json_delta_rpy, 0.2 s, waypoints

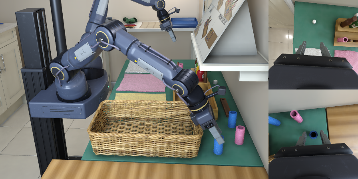R 677 -498 67, 53 0 -85, 1 -100 0, 49. L 522 432 175, 42 0 -91, 0 -100 0, 49. Base. Camera 523 -1398 611, -13 91 -39, 99 12 -4

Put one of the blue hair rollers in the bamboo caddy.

{"right": {"position": {"x": 4.8, "y": -0.7, "z": -9.9}, "rotation": {"roll": -0.3, "pitch": 1.9, "yaw": 0.0}}, "left": {"position": {"x": 0.1, "y": 0.0, "z": 0.0}}, "base": {"forward": 0.1, "left": 0.2, "turn_left": 0.0}}
